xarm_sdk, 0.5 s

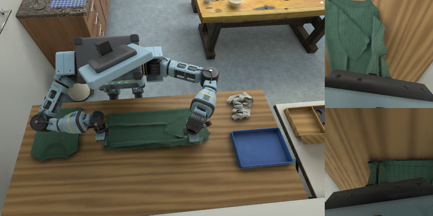R 439 -99 26, 38 0 -93, -93 0 -38, 4. L 502 410 174, -1 0 -100, 100 -1 -1, 4. Base. Camera 858 216 1172, -49 5 -87, 9 100 1
right.set_servo_cartesian([439.5, -98.9, 26.4, -157.9, 0.1, -90.1])
right.set_gripper_position(34)
left.set_servo_cartesian([502.3, 410.4, 173.7, -179.7, 0.0, 89.6])
left.set_gripper_position(34)
base.move(0.0, 0.0, 0.0)

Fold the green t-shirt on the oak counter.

right.set_servo_cartesian([439.5, -98.9, 26.4, -157.8, 0.1, -90.1])
right.set_gripper_position(0)
left.set_servo_cartesian([431.6, 410.5, 144.6, -179.7, 0.1, 89.6])
left.set_gripper_position(0)
base.move(-0.1, 0.0, 0.0)
